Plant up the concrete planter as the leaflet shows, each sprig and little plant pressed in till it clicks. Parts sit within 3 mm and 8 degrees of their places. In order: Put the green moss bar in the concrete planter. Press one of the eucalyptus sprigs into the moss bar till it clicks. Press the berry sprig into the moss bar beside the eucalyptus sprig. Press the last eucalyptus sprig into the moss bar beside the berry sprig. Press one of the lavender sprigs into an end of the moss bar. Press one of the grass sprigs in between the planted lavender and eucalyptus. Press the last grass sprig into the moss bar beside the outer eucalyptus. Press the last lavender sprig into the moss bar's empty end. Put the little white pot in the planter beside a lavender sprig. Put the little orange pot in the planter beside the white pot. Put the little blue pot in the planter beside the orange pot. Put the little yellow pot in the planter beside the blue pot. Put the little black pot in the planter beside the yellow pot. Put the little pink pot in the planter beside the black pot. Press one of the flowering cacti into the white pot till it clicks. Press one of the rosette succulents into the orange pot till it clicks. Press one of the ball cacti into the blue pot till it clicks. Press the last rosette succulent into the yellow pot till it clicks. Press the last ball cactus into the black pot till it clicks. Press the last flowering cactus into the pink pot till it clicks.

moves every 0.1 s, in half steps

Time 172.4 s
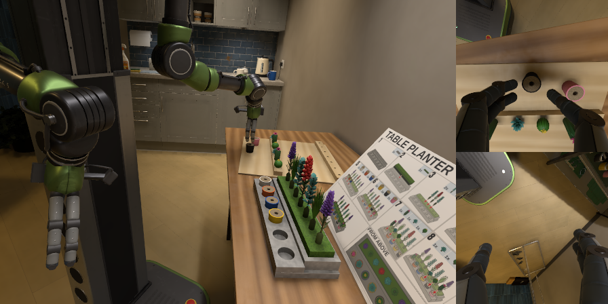C524 R430587335490593465561478424126t500425646i512574647m488574647e373500374 L533596509500600500523500597047t500533645i512469646m488469646e462517443

L500556498
L500554500
L500540500
hold
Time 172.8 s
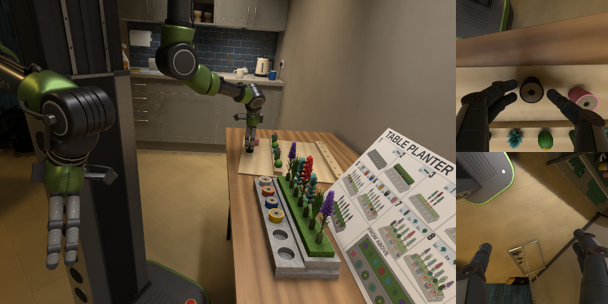C524 R430587335491593465561478424126t500425646i512574647m488574647e373500374 L533604509500600500523500597047t500533645i512469646m488469646e464517444

hold
hold
hold
Lt500496500i500504500m500503500
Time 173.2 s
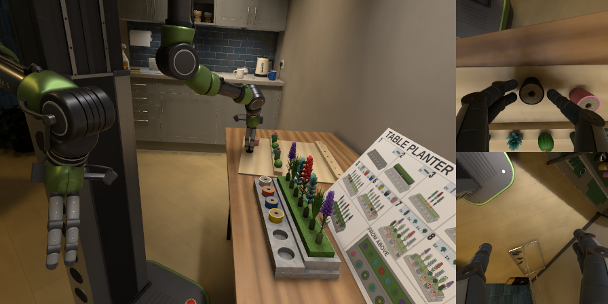C524 R430587335490593465561478424126t500425646i512574647m488574647e373500374 L533605509500600500523500597047t500533645i512469646m488469646e464517445

Li500505500m500504500
Lt500496500
Lt500496500i500505500m500504500
Lt500496500i500505500m500504500
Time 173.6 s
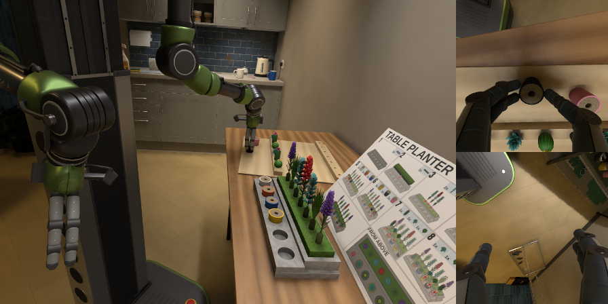C524 R430587335490593465561478424126t500425646i512574647m488574647e373500374 L533605509500600500523500597036t500527645i512475646m488474646e464517445

Lt500496500i500505500
Lt500501501i500500501m500503501
Lt500501500i500499500m500503501
Lm500504501
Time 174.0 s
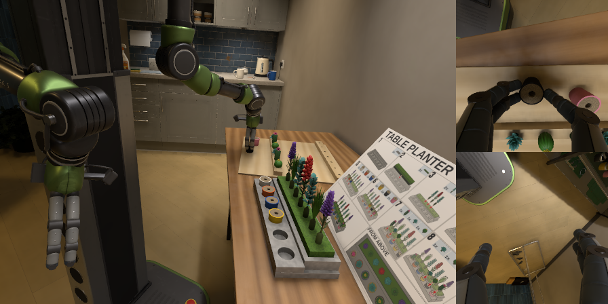C524 R430587335491593465561478424126t500425646i512574647m488574647e373500374 L533605509500600500523500597034t500527646i512475647m488476647e464517445

Lm500505500
Lt500497499i500503499m500502499
Lt500493498i500506498m500504498
L500498500t500492498i500506498
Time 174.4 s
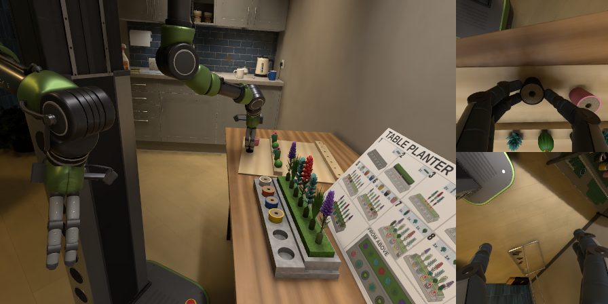C524 R430587335490593465561478424126t500425646i512574647m488574647e373500374 L533605509500600500523500597032t500526645i512477646m488478646e464517445

L500488500i500506499m500505499
L500476500t500492498i500507499m500506498
L498462498t500490498i500508499m500508498
L500454498i500508498
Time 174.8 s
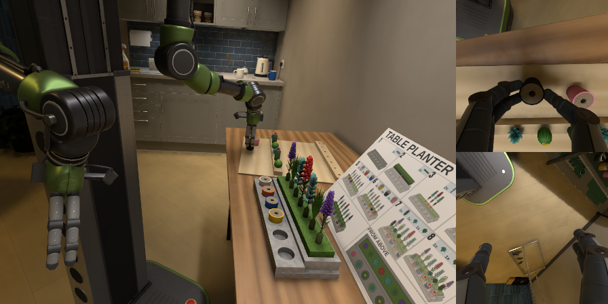C524 R430587335490593465561478424126t500425646i512574647m488574647e373500374 L533601509500600500523500597030t500525645i512477647m488479646e463517444

L498464498
L498478500
hold
hold
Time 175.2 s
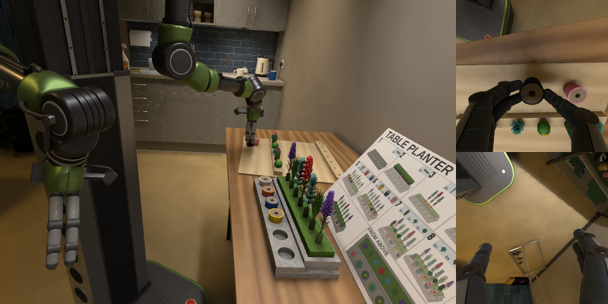C524 R430587335490593465561478424126t500425646i512574647m488574647e373500374 L533598509500600500523500597030t500525645i512477647m488479646e462517443

hold
L502496478500494500500
L502492452500488502500
L504486416498484502500
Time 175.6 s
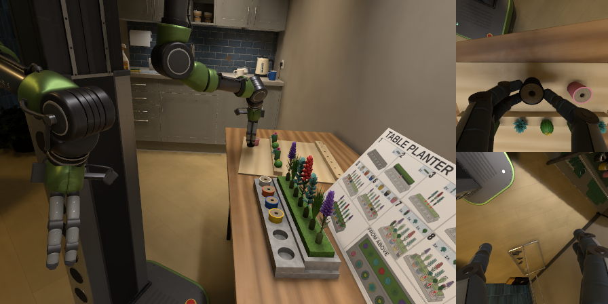C524 R430587335490593465561478424126t500425646i512574647m488574647e373500374 L533597505500600500519500598030t500525645i512477647m488479646e461517443

L504482388498482502500
L503480370498484500500t500490497i500509497
L505478362500486500500t500488497i500511497m500509498
L505478360t500487496i500512496m500510497
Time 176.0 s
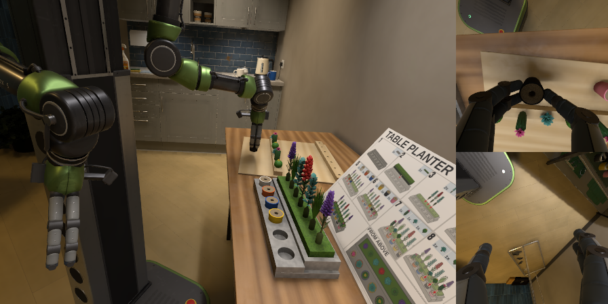C524 R430587335490593465561478424126t500425646i512574647m488574647e373500374 L534594484499600500510500599030t500525645i512477646m488479646e453516444

L505478358498496502500t500486495
L505478358498504502500m500511496
L505478356498508502500t500487496
L505478356496514502500
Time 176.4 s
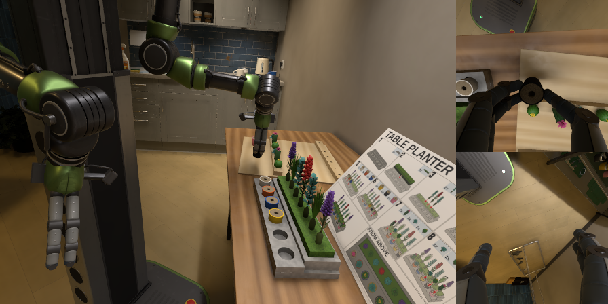C524 R430587335490593465561478424126t500425646i512574647m488574647e373500374 L535590461499600501512499599029t500524644i512477646m488479646e450515452

L505478356496516502500
L505478356496520504500
L505478354498520504500
L505478354498522504500
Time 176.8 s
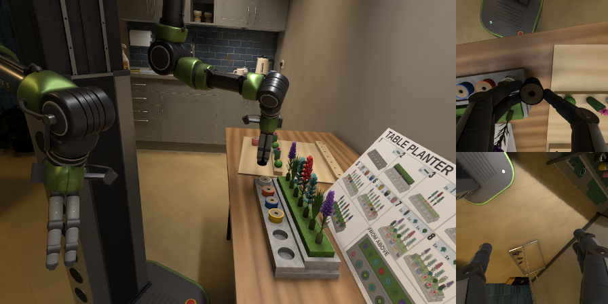C524 R430587335490593465561478424126t500425646i512574647m488574647e373500374 L536587441498600501521500598029t500524645i512477646m488479646e456516457

L505478354498522502500
L505478354496522502500
L505478354496520502500
L505478354496520502500
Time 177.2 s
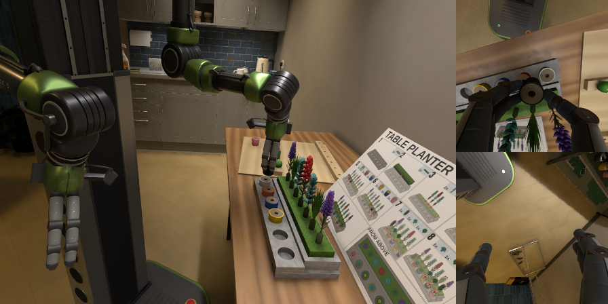C524 R430587335490593465561478424126t500425646i512574647m488574647e373500374 L538583415497600500534500594029t500524645i512477646m488479646e467518455

L505480354498518500500
L505484354498518500500
L505490354498518500500
L505500356498516502500
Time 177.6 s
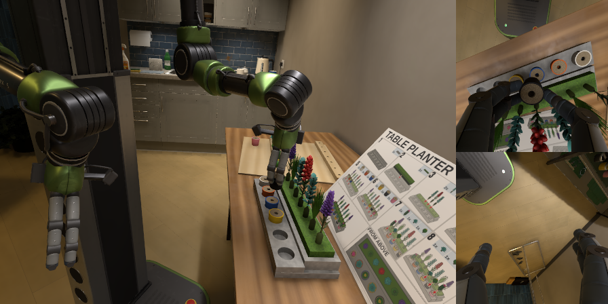C524 R430587335490593465561478424126t500425646i512574647m488574647e373500374 L539581391498600500543501590029t500524645i512477646m488479646e478517444

L503514360498516502500
L504538374498514502500
L502560394498512502500
L500568430
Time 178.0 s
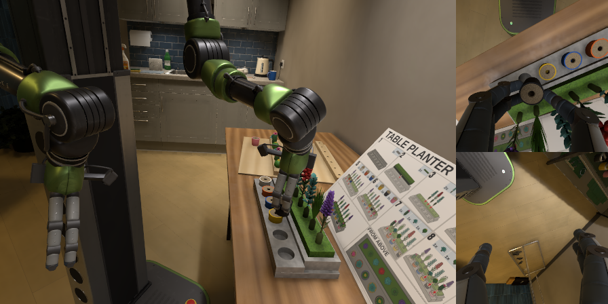C524 R430587335490593465561478424126t500425646i512574647m488574647e373500374 L540588371496600501550501587029t500524645i512477646m488479646e487514428

L498562462498504500500
L498542486
hold
hold
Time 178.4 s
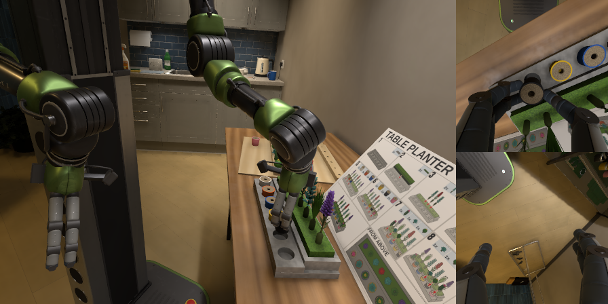C524 R430587335490593466561478424126t500425646i512574647m488574647e373500374 L540595368496600500551502586029t500524645i512477646m488479646e489512422

Lt500492498i500509497m500507498
hold
hold
Lt500491498m500506499
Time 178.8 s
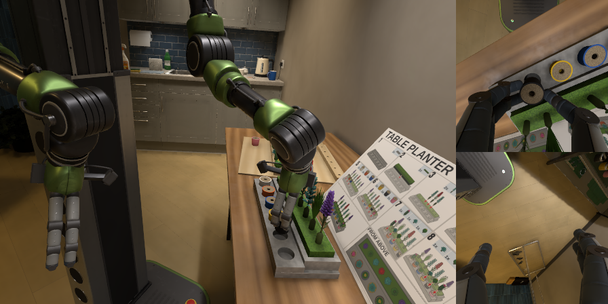C524 R430587335490593466561478424126t500425646i512574647m488574647e373500374 L540595368496600500551502586030t500525645i512478646m488479646e489512422

hold
L498498504
hold
hold
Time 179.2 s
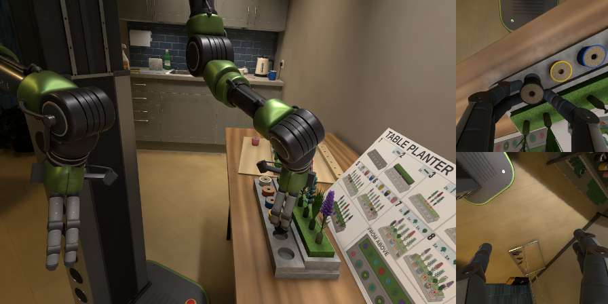C524 R430587335490593466561478424126t500425646i512574647m488574647e373500374 L540595368496600500551502586030t500525645i512478646m488479647e489512423

hold
hold
L498500502500500498500
L498504502
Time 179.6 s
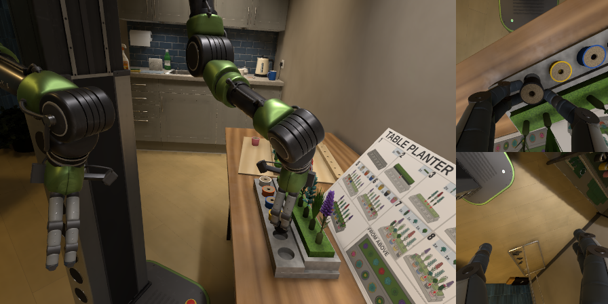C524 R430587335490593466561478424126t500425646i512574647m488574647e373500374 L540595368497600500551502586030t500525645i512478646m488479647e489512423

L498508502500500496500
L498510502498500496500
L498510500498500496500
L496510502498500496500
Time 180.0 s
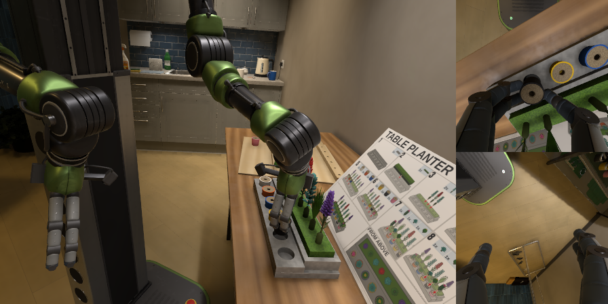C524 R430587335490593466561478424126t500425646i512574647m488574647e373500374 L539596368499600500551501586030t500525645i512478646m488479647e489512423

L498510502498500496500
L498512502
L498512502
L498514500
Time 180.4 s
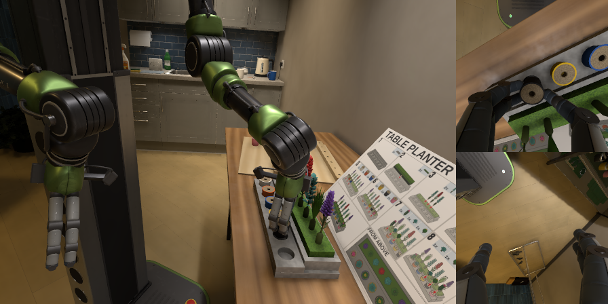C524 R430587335490593466561478424126t500425646i512574647m488574647e373500374 L539599368500600499551501586030t500525645i512478646m488479647e488512423

L500512500
L500514500
L500514502
L498512502
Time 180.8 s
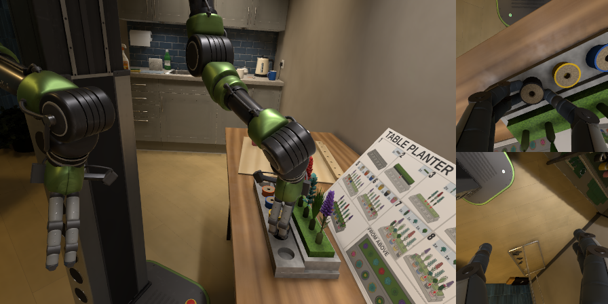C524 R430587335490593466561478424126t500425646i512574647m488574647e373500374 L539601368500600499551501586030t500525645i512478646m488479647e489512422

L498512502
L498512502
L500514502
L500514502
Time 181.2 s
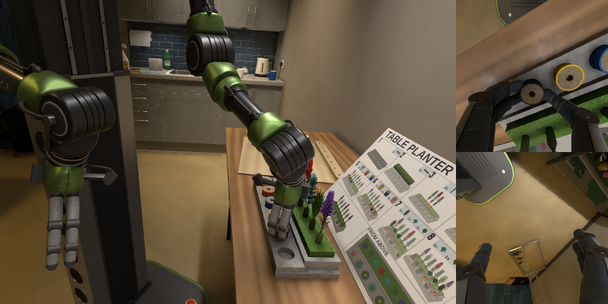C524 R430587335490593466561478424126t500425646i512574647m488574647e373500374 L539603368500600499551501586030t500525645i512478646m488479647e490511421

L500498502t500489497i500509497m500507498
Li500510497m500508497
Lt500488497
hold
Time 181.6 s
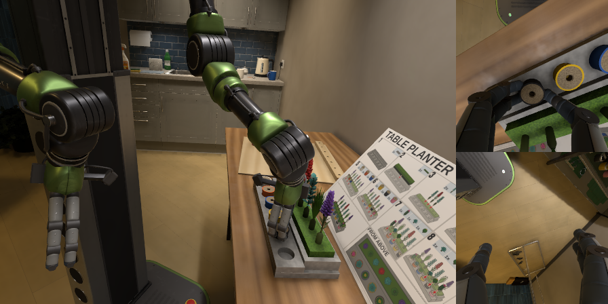C524 R430587335490593466561478424126t500425646i512574647m488574647e373500374 L539603368500600499551501586030t500525645i512478646m488480646e490511421

hold
hold
Lt500490497i500509498m500507498
Lt500495499i500504499m500503499
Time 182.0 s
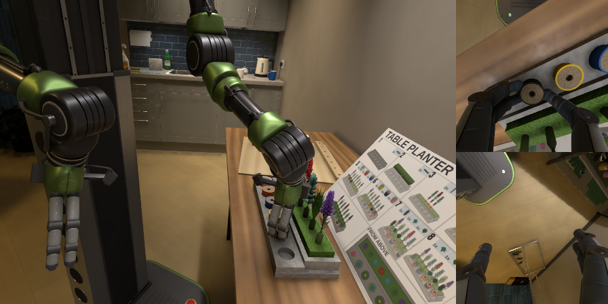C524 R430587335490593466561478424126t500425646i512574647m488574647e373500374 L539603368500600499551501586030t500525645i512478646m488480646e490511421

Lt500501500i500499500m500499500
Lt500502500i500498500m500498500
Lt500503500i500497500m500497500
Lt500504500i500497500m500496500
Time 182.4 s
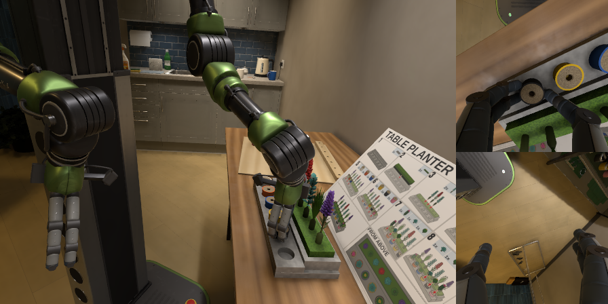C524 R430587335490593466561478424126t500425646i512574647m488574647e373500374 L539603368500600499551501586035t500528645i512475646m488477646e490511421

Lt500506500i500494500m500492500
Lt500504500
hold
hold
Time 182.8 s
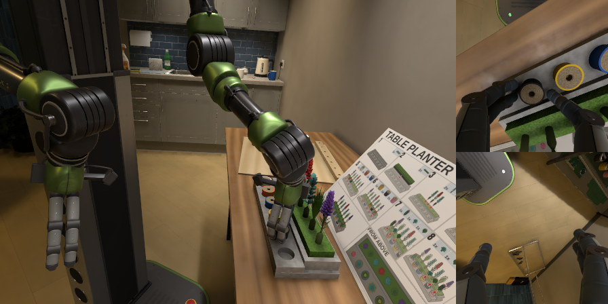C524 R430587335490593466561478424126t500425646i512574647m488574647e373500374 L539603368500600499551501586046t500532645i512470646m488470647e490511421

Lm500499500
Lm500499500
hold
L498488502i500499500
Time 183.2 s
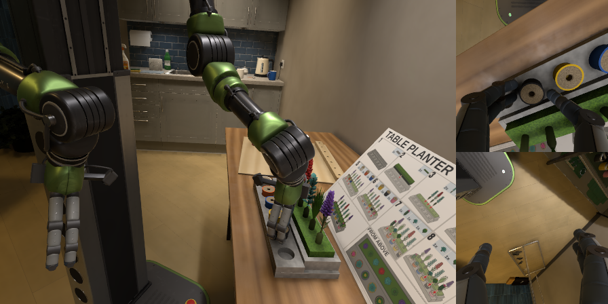C524 R430587335490593466561478424126t500425646i512574647m488574647e373500374 L539603368500600499551501586046t500532645i512469646m488469647e490511421

L498476502
L498458502
L498444502
L500420508
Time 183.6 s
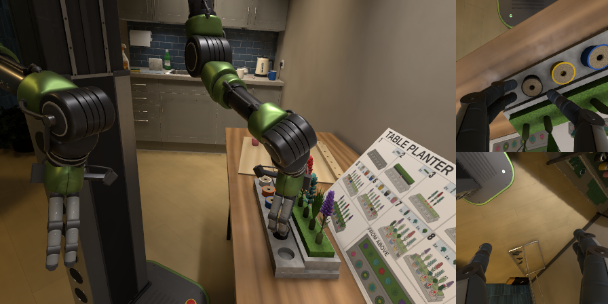C524 R430587335490593466561478424126t500425646i512574647m488574647e373500374 L539596368500600499551501586047t500532645i512469646m488469647e488512423

L500394514500502500500
L502384538500504498500
L504388568500506498500
L504406600500506498500
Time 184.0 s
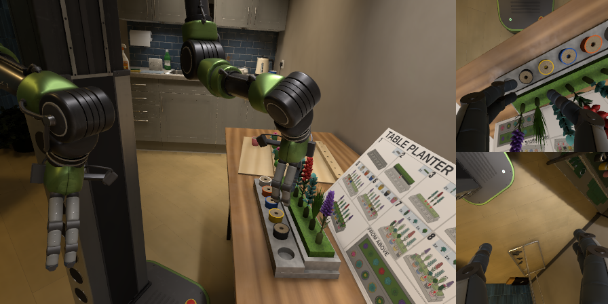C524 R430587335490593466561478424126t500425646i512574647m488574647e373500374 L540578375501600498553501585047t500532645i512469646m488469647e484515431

L504424622
L503442634
L501454642502498500500
L499466644504494502500
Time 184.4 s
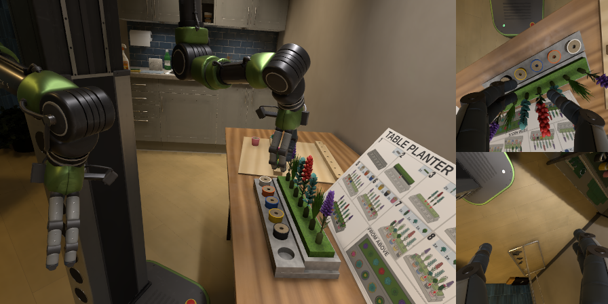C524 R430587335490593465561478424126t500425646i512574647m488574647e373500374 L540569396501600498553501585047t500532645i512469646m488469647e476518446

L497474646504490502500
L497480646504488502500
L499484646504486500500
L499490646504482500500
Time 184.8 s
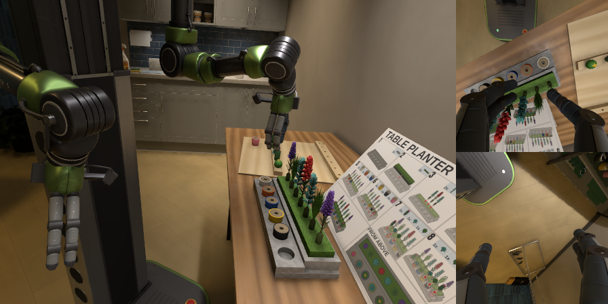C524 R430587335490593465561478424126t500425646i512574647m488574647e373500374 L540565419500600499547501588047t500532645i512469646m488469647e465517456

L501496648502480500500
L501502648502476500500
L501508646502474500500
L501514646502474500500
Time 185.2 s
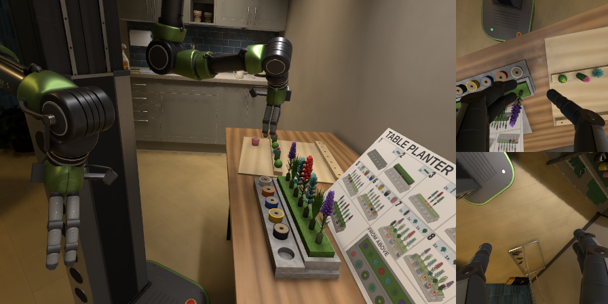C524 R430587335491593465561478424126t500425646i512574647m488574647e373500374 L540566443500600499535501594047t500532645i512469646m488469647e455516458

L503520646502474498500
L503526644502474498500
L503532644504474498500
L503536642504476500500
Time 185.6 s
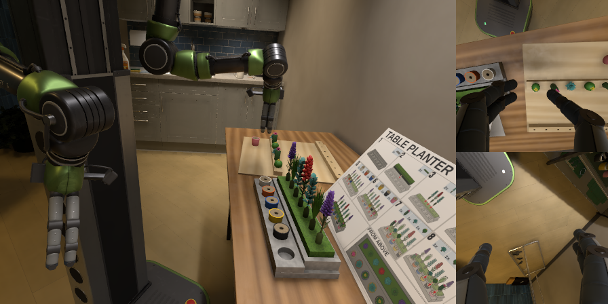C524 R430587335491593465561478424126t500425646i512574647m488574647e373500374 L540570467500600499522501598047t500532645i512469646m488469647e450515451

L503542642504478500500
L503546640502482500500
L503552640502484500500
L503554638502488498500
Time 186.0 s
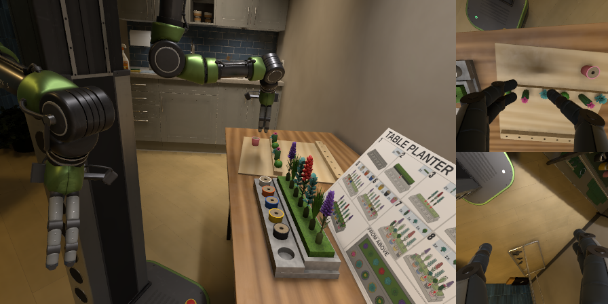C524 R430587335491593465561478424126t500425646i512574647m488574647e373500374 L541577489500600499512501599047t500532645i512469646m488469647e456516446

L503556638502490498500
L503556638
L503556638
L503556636504500500500
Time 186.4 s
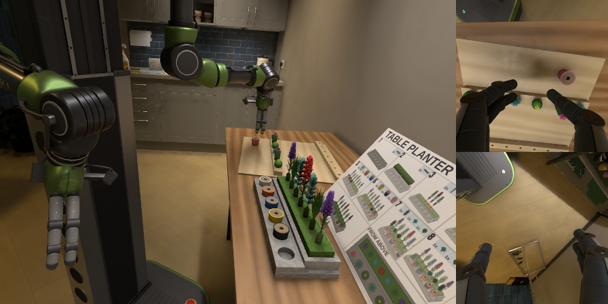C524 R430587335491593465561478424126t500425646i512574647m488574647e373500374 L541586511500600499508501600047t500532645i512469646m488469647e467518447

L503554630
L500546614502502500500
L500536590502502500500
L500524560
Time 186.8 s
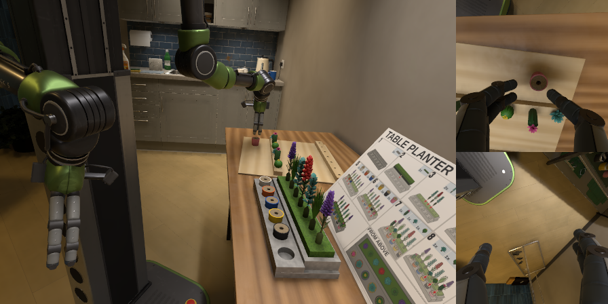C524 R430587335490593465561478424126t500425646i512574647m488574647e373500374 L541594529500600499509501600047t500532645i512469646m488469647e477518455

L500512532502502500500
hold
hold
hold
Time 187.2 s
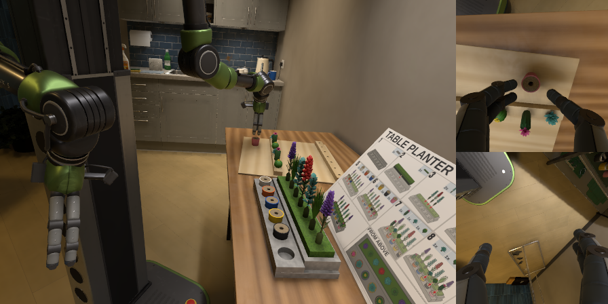C524 R430587335490593465561478424126t500425646i512574647m488574647e373500374 L541595532500600500510500600047t500532645i512469646m488469647e479517457

hold
hold
L500500498
L500500496
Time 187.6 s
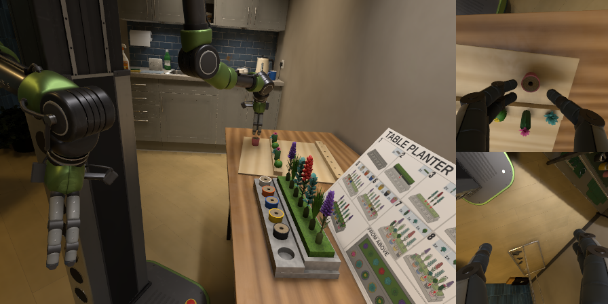C524 R430587335490593465561478424126t500425646i512574647m488574647e373500374 L541595532500600500510500600047t500532645i512469646m488469647e479517457

hold
hold
hold
L500520498
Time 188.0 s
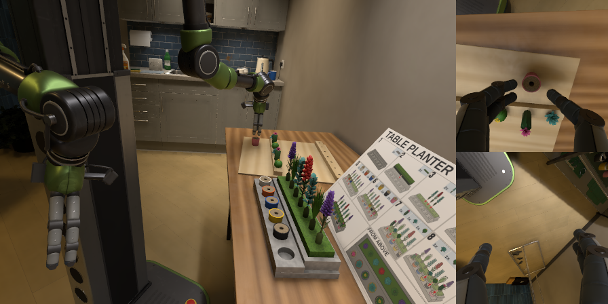C524 R430587335490593465561478424126t500425646i512574647m488574647e373500374 L541595531500600500510500600047t500532645i512469646m488469647e479517457

L500540498
L500554498
L500554498
L500538498
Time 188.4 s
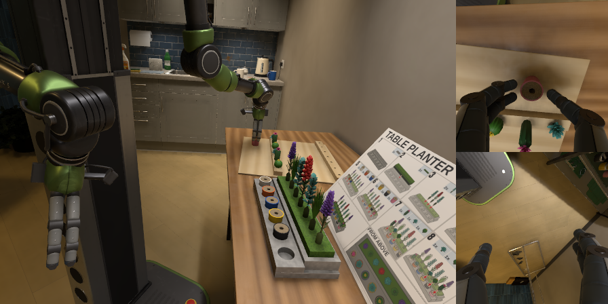C524 R430587335490593465561478424126t500425646i512574647m488574647e373500374 L541602531500600500510500600047t500532645i512469646m488469647e480517458

hold
hold
hold
hold
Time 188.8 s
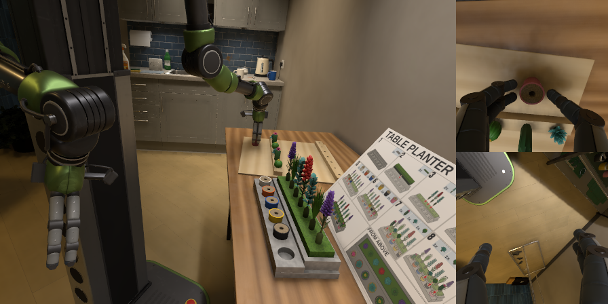C524 R430587335490593465561478424126t500425646i512574647m488574647e373500374 L542605531500600500510500600047t500532645i512469646m488469647e481517459

Lt500496500i500503500m500504500
Li500504500m500505500
Lt500496500m500505500
Lt500496500i500504500m500505500
